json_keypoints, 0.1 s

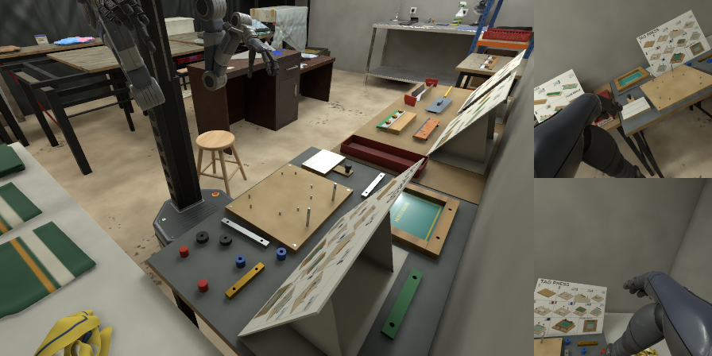R 542 -248 469, 65 19 -73, 74 -33 58, 96, tips 15 -12 123, 21 106 124, 4 106 125, -13 107 122, -28 104 102. L 386 214 272, 27 -22 -94, -96 -13 -24, 96, tips 15 12 123, 21 -106 124, 4 -106 125, -13 -107 122, -28 -104 102. Base. Camera 1254 -505 561, -62 53 -58, 66 75 -1
{"right": {"points": [463.7, -269.8, 556.8, 499.2, -228.1, 435.2, 585.4, -267.0, 502.4], "thumb": [15.0, -12.0, 123.1], "index": [21.1, 105.7, 124.2], "middle": [4.0, 106.3, 125.3], "ring": [-12.5, 106.7, 121.6], "little": [-28.1, 104.4, 102.2]}, "left": {"points": [353.9, 241.1, 384.6, 330.4, 206.6, 258.0, 441.8, 221.9, 286.3], "thumb": [15.0, 11.9, 123.1], "index": [21.1, -105.6, 124.2], "middle": [4.0, -106.2, 125.3], "ring": [-12.6, -106.9, 121.5], "little": [-28.2, -104.4, 102.2]}, "base": [0.0, 0.0, 0.000]}

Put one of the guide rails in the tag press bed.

{"right": {"points": [470.7, -269.6, 565.7, 508.4, -228.9, 444.5, 594.2, -258.8, 516.6]}, "left": {"points": [353.8, 241.1, 384.3, 330.3, 206.7, 257.8, 441.7, 222.0, 286.0]}}
